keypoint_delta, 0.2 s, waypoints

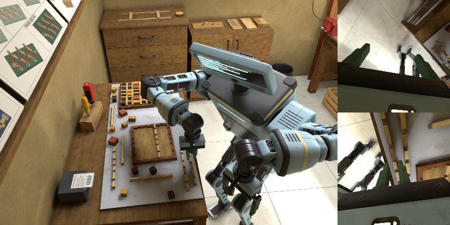R 77 987 884, -1 100 1, -99 0 -12, 20. L 206 805 536, 0 100 0, -58 0 81, 110. Base. Camera 1057, -2 63 78, 100 3 0

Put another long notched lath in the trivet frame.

R499522500500500498500500498 L500500500 B500500500
